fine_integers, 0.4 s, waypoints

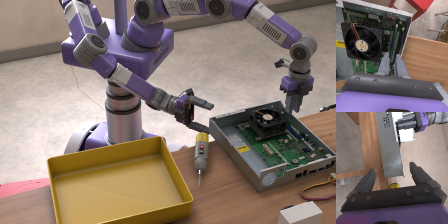R 251 477 29, 21 98 0, 0 0 100, 94. L 178 745 97, 0 0 -100, -71 71 0, 18. Camera 1532 856 990, -76 -31 -57, -38 92 0
25117,47703,2937,2202,21136,21084,9400,17813,74532,9719,12020,-29018,44,1799

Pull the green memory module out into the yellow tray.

26098,52664,3031,2176,21030,21152,9400,17817,74448,5376,11971,-29062,17,1799
